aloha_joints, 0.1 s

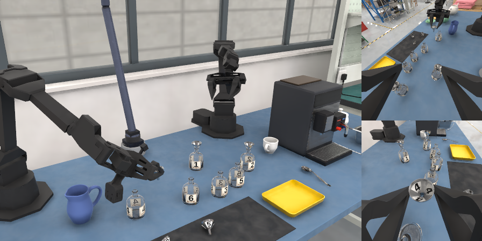R joints 26 11 110 65 57 71, 381 -142 140, -7 81 -58, 99 12 4, 37. L joints 39 -41 133 25 38 138, 263 236 265, 44 -69 -58, -89 -43 -15, 66. Camera 1073 -605 631, -73 58 -37, 62 78 1
[0.688, -0.716, 2.320, 0.432, 0.656, 2.415, 1.00, 0.452, 0.188, 1.918, 1.138, 0.994, 1.231, 0.56]

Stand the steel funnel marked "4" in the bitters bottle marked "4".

[0.688, -0.716, 2.320, 0.432, 0.656, 2.415, 1.00, 0.371, 0.111, 2.028, 1.141, 1.032, 1.160, 0.41]
